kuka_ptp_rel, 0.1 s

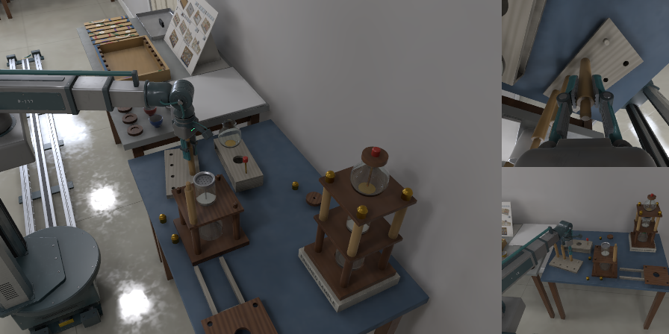R joints 27 88 82 84 0 -88 35, 609 -286 113, 0 0 -100, -89 -46 0, 21. Torso joints 587. Camera 297 -1339 1011, 34 66 -67, 89 -46 -1

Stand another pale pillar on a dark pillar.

PTP_REL {A1 0.00, A2 0.92, A3 -0.1, A4 -0.2, A5 0.00, A6 -0.91, A7 0.00}
GRIP(12.8)
